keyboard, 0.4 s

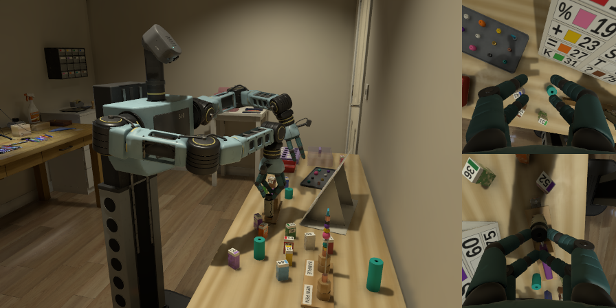R 137 478 1125, 0 100 0, -90 0 43, 17, tips 19 -16 130, 19 17 131, -19 5 127, -19 -5 127. L 269 404 1342, 35 94 -3, -9 0 -100, 33, tips 19 25 131, 19 -25 131, -19 -25 131, -19 25 131. Base. Camera 575, 0 28 96, 100 1 0

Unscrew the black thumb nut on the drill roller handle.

R> a15 s1 q48 x15 L> x1
